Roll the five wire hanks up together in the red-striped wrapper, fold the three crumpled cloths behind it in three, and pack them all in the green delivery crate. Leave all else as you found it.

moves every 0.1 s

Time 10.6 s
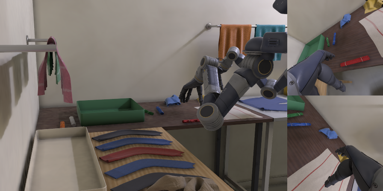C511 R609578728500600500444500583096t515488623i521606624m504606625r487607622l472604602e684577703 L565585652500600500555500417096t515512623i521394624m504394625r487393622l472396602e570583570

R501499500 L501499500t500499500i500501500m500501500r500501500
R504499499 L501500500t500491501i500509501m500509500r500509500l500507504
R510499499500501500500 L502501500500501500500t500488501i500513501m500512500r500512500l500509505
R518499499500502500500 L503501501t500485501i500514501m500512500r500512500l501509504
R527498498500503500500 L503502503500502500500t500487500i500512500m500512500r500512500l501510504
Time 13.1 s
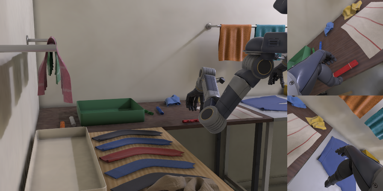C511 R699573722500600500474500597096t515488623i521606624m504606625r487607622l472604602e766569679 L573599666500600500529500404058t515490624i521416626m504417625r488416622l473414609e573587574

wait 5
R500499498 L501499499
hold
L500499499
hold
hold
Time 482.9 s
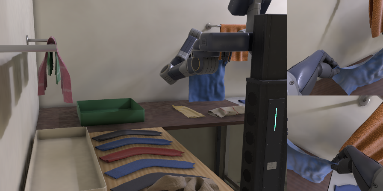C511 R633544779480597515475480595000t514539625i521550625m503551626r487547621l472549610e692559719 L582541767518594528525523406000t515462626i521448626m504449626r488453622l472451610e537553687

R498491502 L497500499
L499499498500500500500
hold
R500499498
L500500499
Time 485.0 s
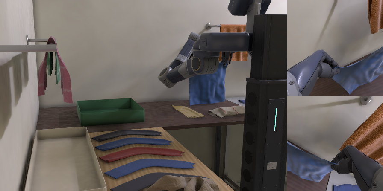C511 R634548779483597520475476594000t514539625i521550625m503551626r487547621l472549610e694563717 L581547765519594529525524406000t515462626i521448626m504449626r488453622l472451610e535558684

R504509488502500501500 L503508488502500501500
R504506486502500501500 L503506485502500501500
R504504484502499501500 L504504483502500500500
R504504483502499500500 L504504483502500500500
R504505483502500500500 L504504484502500501500
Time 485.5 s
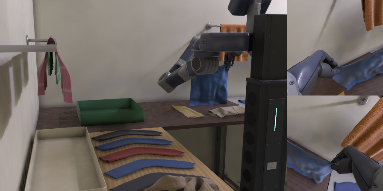C511 R636551772481595524475472593000t514539625i521550625m503551626r487547621l472549610e697570712 L583551757519593533524528407000t515462626i521448626m504449626r488453622l472451610e534564680

R504505484502500501500 L504506484502500501500
R504506484502500501500 L503506484
R504507484502500500500e506511489 L503507485502500500500
R504508485e506511489 L503508485
R503508485501500500500e504512489 L504508485501500501500
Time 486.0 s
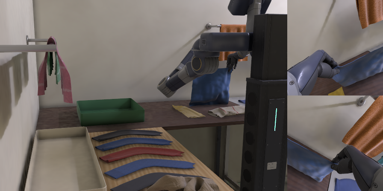C511 R638554764480594527476468592000t514539625i521550625m503551625r487547621l472549610e699576706 L585554750518592536524531408000t515462626i521448626m504450626r488453622l472451610e533570676

R503509485501500501500e503513488 L504508485501500501500
R504509485502500501500 L504509485502500500500
R504509486 L503509486
R503509486 L503509487e498508492
R503510487 L503510487e498507492
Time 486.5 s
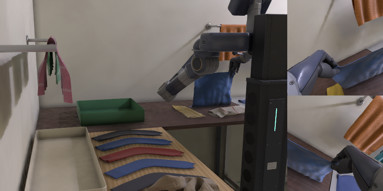C511 R640560756479593529476466591000t514539625i521550625m503551625r487547621l472549610e701584699 L587560742517591538524534409000t515462626i521448626m504450626r488453622l472451610e533575672

R503511487 L503511487
R502511488 L502511488
R503510489 L502510489
R502508490 L502507491
R501506493 L502505493
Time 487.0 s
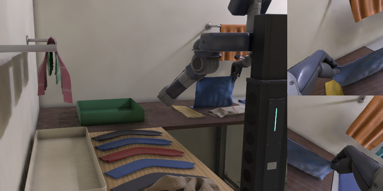C511 R642566750479593529476466591000t514539625i521550625m503551625r487547621l472549610e701590691 L589565737517591538524534409000t515462626i521448626m504450626r488453622l472451610e533580667

R501504496 L501503495
L500502497
hold
R500499498
hold
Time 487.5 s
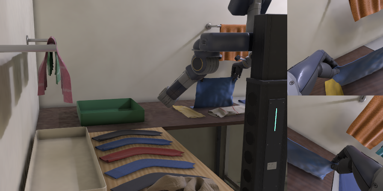C511 R642567750479593529476466591000t514539625i521550625m503551625r487547621l472549610e700591690 L589567736517591538524534409000t515462626i521448626m504450626r488453622l472451610e534581666

R500499499
hold
hold
R500501498 L501500498
R501502497499500500500 L501502497499500500500
R502503497498500499500 L501504498498500500500
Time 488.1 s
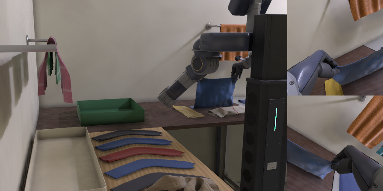C511 R642568749479594528476467591000t514539625i521550625m503551625r487547621l472549610e700591689 L589567735517591537524533409000t515462626i521448626m504450626r488453622l472451610e534581666

R501504499497500499500 L501505500497500499500
R500505504495500499500 L500505504495500499500
R499505509494500498500 L499505508494500499500
R498505513494500498500 L498505513494500498500
R497505515495500499500t503522492 L497505515495500498500
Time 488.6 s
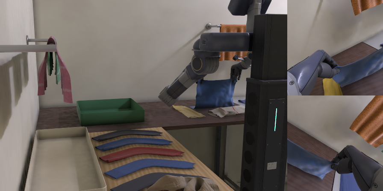C511 R642571752482596520475476594000t514539625i521550625m503551626r487547621l472549610e700589693 L589570739519594529525524406000t515462626i521448626m504449626r488453622l472451610e535580668

R496505516495500499500 L496505516495500499500e498493506
R496506515495500498500 L496506515495500499500
R496508514496500498500 L496508514495500499500
R496509514496501499500e499494508 L496510514496500499500
R496509514496500499500 L496510514496500499500
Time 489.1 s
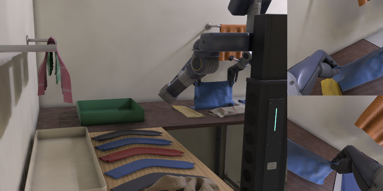C511 R640575761485598511475486596000t514539625i521550625m503551626r487547621l472549610e699585699 L587575747521596520525514404000t515462626i521448626m504449626r488453622l472451610e535577671

R496510513496500499500 L497510513496500499500
R496510513496500499500 L496509513496500499500
R496509514496500499500 L496509514496500498500
R496508514496500499500 L496509514496500498500
R496508515497500499500 L496508514497500499500
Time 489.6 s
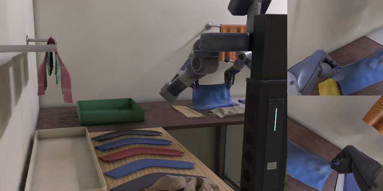C511 R638581769487599502474495596000t514539625i521550626m503551626r487547621l472549610e697582703 L585581756524596511525505403000t515462626i521448626m504449626r488453622l472451610e536576673

R496507515497500499500 L496507514497500500500
R497508514497500499500 L496508514497500500500
R497509512498500500500 L497510512498500499500
R497510510499501500500 L497511510498500499500
R497511507 L498511508
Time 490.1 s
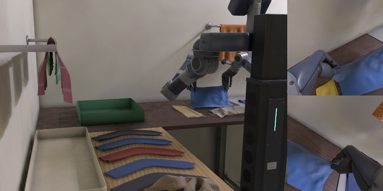C511 R636586776488599497474500597000t514539625i521550626m503551626r487547621l472549610e694580706 L583585762525597506525500403000t515462626i521448626m504449626r488453622l472451610e538574676

R498510505500500500500 L498510505e499500500
R499508503 L499508503
R499504502 L499504502
R500502500 L500502500
R500500499
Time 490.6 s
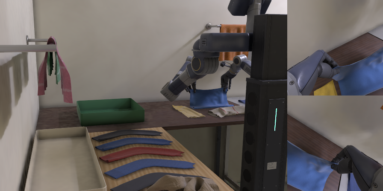C511 R635590778488599497474500597000t514539625i521550626m503551626r487547621l472549610e694581705 L583589765525597506525500403000t515462626i521448626m504449626r488453622l472451610e538575676

hold
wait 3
R500502502 L499502502501500500500
R499506505501500500500 L498506506
R499507506502500500500 L498508508501500501500
R499507507 L498507508502500501500
